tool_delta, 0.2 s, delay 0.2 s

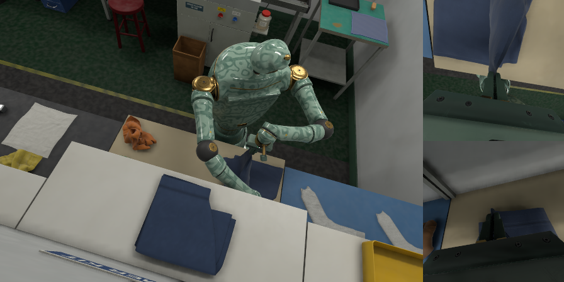R 237 1113 71, -20 60 -77, -97 0 25, 4. L 306 1015 473, -8 100 3, -96 -8 25, 3. Base. Camera 1198, 9 89 46, 99 -10 0

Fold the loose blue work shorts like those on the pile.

R499499500499500499498 L499487501498500500502 B500500500
